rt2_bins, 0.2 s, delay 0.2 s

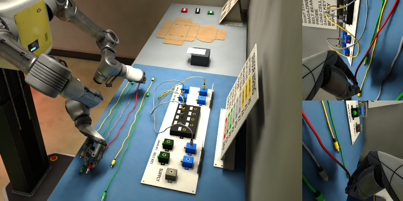R 491 -359 60, -3 -75 -66, 100 -4 0, 1, tips 16 38 135, 17 63 136, 7 48 69, -11 45 62. L 510 259 61, 4 75 -66, -100 6 0, 1, tips 16 -38 135, 17 -63 136, 7 -48 70, -11 -45 63. Base. Camera 908 -1108 926, -20 80 -57, 97 24 1

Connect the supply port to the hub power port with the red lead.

0 128 128 128 128 128 128 255 128 125 130 127 132 129 127 128 129 128 128 129 128 128 128 128 128 128 255 128 132 129 128 125 130 128 128 128 128 128 128 128 128 128
